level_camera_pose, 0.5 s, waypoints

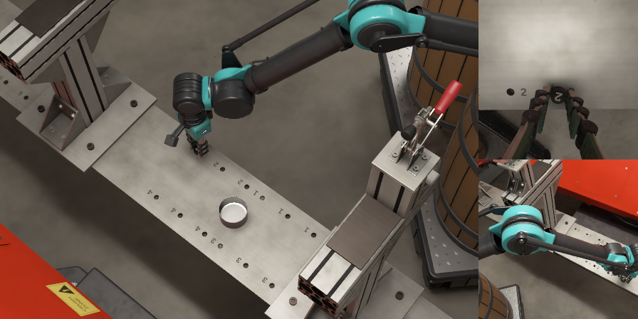R -170 1784 969, 0 100 1, -61 0 79, 24. Camera 1825, -3 89 46, 100 4 0
R457946492500600501439500579024

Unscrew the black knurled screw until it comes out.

R458946492500600500401500488000
